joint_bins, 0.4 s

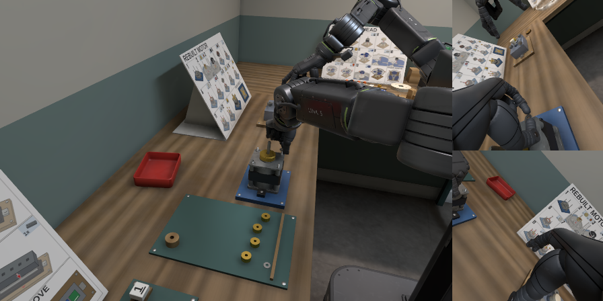R joints 132 47 -115 129 80 -65 75, 452 -118 173, 0 0 -100, 98 18 0, 81, tips 13 -11 103, 20 88 105, 6 90 105, -8 34 56, -18 33 50. L joints 117 49 -119 112 118 -41 -24, 471 106 97, 0 0 -100, -29 96 0, 3, tips 15 -27 90, 15 -48 92, 6 -38 52, -9 -36 47, -18 -35 43. Torso joints 640. Base. Camera 438 774 482, 23 -83 -51, -96 -27 2

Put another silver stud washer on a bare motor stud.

128 128 128 128 128 128 128 255 128 128 128 128 128 128 128 128 128 128 128 128 128 128 128 127 129 128 128 127 129 128 0 128 128 128 128 128 128 128 128 128 128 128 128 128 128 128 128 128 128 128
